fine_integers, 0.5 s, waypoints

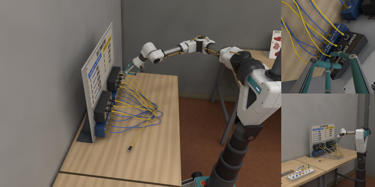R 657 -551 167, 55 -12 -83, 81 -17 56, 35, tips 0 41 169, 14 7 199, -14 7 200. Base. Camera 663 789 1052, -7 -79 -61, -100 7 3
65704,-55096,16694,20429,16580,5053,3525,0,4073,16940,1393,729,19913,-1391,712,19976,0,0,0

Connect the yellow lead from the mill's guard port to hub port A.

60981,-44688,18401,19339,18270,5465,3556,0,4120,16965,1453,779,19953,-1459,730,19934,15,14,3
